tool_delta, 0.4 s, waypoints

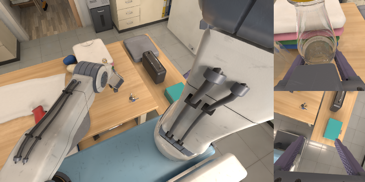R 210 375 342, -15 94 32, 79 -8 61, 80. L -200 727 626, -38 57 73, 89 0 46, 60. Camera 1661, 0 83 55, 100 0 0

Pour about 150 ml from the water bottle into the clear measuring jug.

R500500500 L508499495500500500496
